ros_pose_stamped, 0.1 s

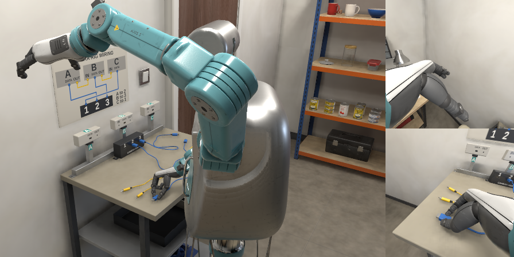R 290 -228 14, 26 46 -85, 87 -49 0, 3, tips 17 32 124, 16 57 125, 7 44 70. L 450 221 649, 41 -65 -64, -85 -52 -1, 96, tips 15 12 123, 21 -106 124, 4 -106 125. Base. Camera 56 1023 860, 7 -92 -39, -100 -8 2
right_pose: {position: {x: 0.2899, y: -0.2283, z: 0.0139}, orientation: {x: -0.829, y: -0.486, z: -0.240, w: 0.138}}
right_gripper: {position: 0.0035}
right_thumb: {thumb_x: 0.0169, thumb_y: 0.0322, thumb_z: 0.1242}
right_index: {index_x: 0.0161, index_y: 0.0573, index_z: 0.1251}
right_middle: {middle_x: 0.0066, middle_y: 0.0441, middle_z: 0.0699}
left_pose: {position: {x: 0.4497, y: 0.2208, z: 0.6494}, orientation: {x: 0.789, y: -0.445, z: 0.373, w: 0.203}}
left_gripper: {position: 0.0960}
left_thumb: {thumb_x: 0.0151, thumb_y: 0.0119, thumb_z: 0.1231}
left_index: {index_x: 0.0212, index_y: -0.1056, index_z: 0.1243}
left_middle: {middle_x: 0.0041, middle_y: -0.1062, middle_z: 0.1253}
base: {forward: 0.0000, left: 0.0000, turn_left: 0.000}

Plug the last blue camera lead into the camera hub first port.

right_pose: {position: {x: 0.2899, y: -0.2290, z: 0.0127}, orientation: {x: -0.829, y: -0.486, z: -0.240, w: 0.137}}
right_gripper: {position: 0.0000}
right_thumb: {thumb_x: 0.0187, thumb_y: 0.0643, thumb_z: 0.1095}
right_index: {index_x: 0.0219, index_y: 0.0275, index_z: 0.1094}
right_middle: {middle_x: 0.0066, middle_y: 0.0441, middle_z: 0.0664}
left_pose: {position: {x: 0.4500, y: 0.2206, z: 0.6493}, orientation: {x: 0.789, y: -0.445, z: 0.372, w: 0.203}}
